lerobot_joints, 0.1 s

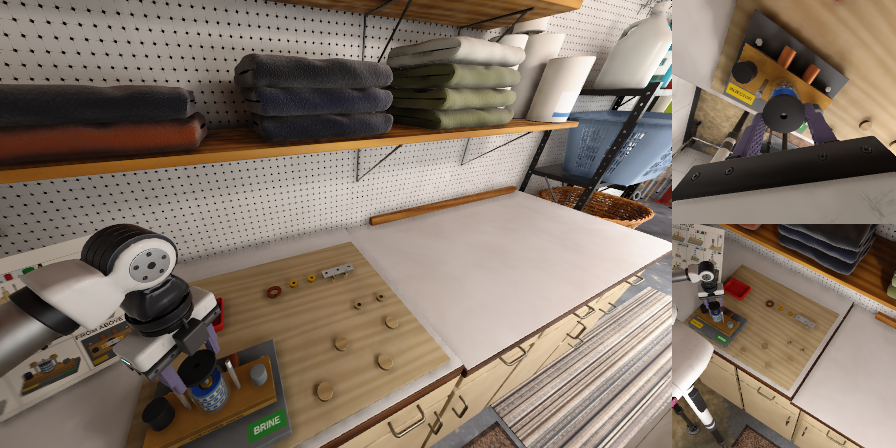R joints -91 105 63 134 60 98 86, 524 99 173, -1 0 -100, 71 -70 0, 54. Torso joints 676. Base. Camera 253 -35 557, 79 -33 -51, -39 -92 0
{"j1.pos": -90.6, "j2.pos": 105.0, "j3.pos": 63.3, "j4.pos": 133.5, "j5.pos": 60.3, "j6.pos": 98.0, "j7.pos": 86.2, "grip.pos": 49, "t1.pos": 675.8, "forward.pos": 0.0, "left.pos": 0.0, "turn_left.pos": 0.0}

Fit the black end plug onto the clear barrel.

{"j1.pos": -90.6, "j2.pos": 104.8, "j3.pos": 63.7, "j4.pos": 133.8, "j5.pos": 60.7, "j6.pos": 97.8, "j7.pos": 86.0, "grip.pos": 37, "t1.pos": 675.8, "forward.pos": -0.1, "left.pos": 0.0, "turn_left.pos": 0.0}
